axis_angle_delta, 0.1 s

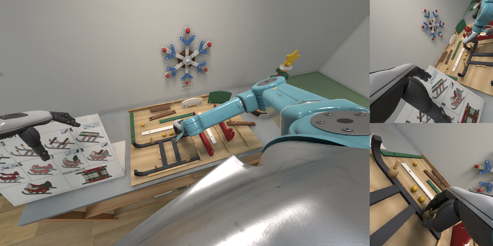R 425 -231 47, 1 1 -100, 99 -12 0, 19, tips 15 30 124, 24 63 126, 6 63 126. L 479 157 295, 0 -1 -100, -70 71 0, 96, tips 15 12 123, 21 -106 124, 4 -106 125. Base. Head -35 52. Camera 103 -43 623, 51 -35 -79, -57 -82 0

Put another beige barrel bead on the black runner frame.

right position: 0.0 0.0 0.2; gripper: 2.1; thumb: 0.0 -0.2 0.0; index: 0.0 0.1 0.0; middle: 0.0 0.1 0.0
base: 0.0 0.0 0.0
